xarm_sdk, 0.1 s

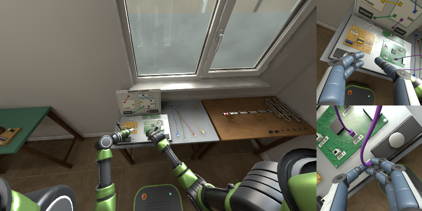R 516 5 814, 29 -11 -95, -58 -81 -8, 0, tips 0 -11 145, 12 10 145, -12 -3 143. L 511 190 954, 62 -5 -79, 22 -95 23, 24, tips 0 21 145, 12 -20 147, -12 -20 147. Base. Camera 110 -5 1668, 67 -5 -74, -7 -100 0
right.set_servo_cartesian([516.2, 5.3, 813.7, -175.0, -17.5, -36.9])
right.set_gripper_position(0)
right.move_thumb(0.0, -11.4, 144.8)
right.move_index(11.5, 10.1, 145.2)
right.move_middle(-11.5, -3.2, 142.5)
left.set_servo_cartesian([511.2, 189.5, 954.4, 163.6, -35.0, 22.4])
left.set_gripper_position(162)
left.move_thumb(0.0, 21.1, 145.4)
left.move_index(11.5, -20.3, 146.7)
left.move_middle(-11.5, -19.8, 146.7)
base.move(0.0, 0.0, 0.0)

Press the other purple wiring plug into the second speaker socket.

right.set_servo_cartesian([516.3, 4.2, 814.0, -175.2, -17.2, -37.9])
right.set_gripper_position(19)
right.move_thumb(0.0, -13.4, 144.8)
right.move_index(11.5, 14.1, 145.2)
right.move_middle(-11.5, 0.8, 142.5)
left.set_servo_cartesian([511.7, 189.4, 954.4, 163.7, -35.0, 22.4])
left.set_gripper_position(160)
left.move_thumb(0.0, 21.2, 145.4)
left.move_index(11.5, -20.5, 146.7)
left.move_middle(-11.5, -19.9, 146.6)
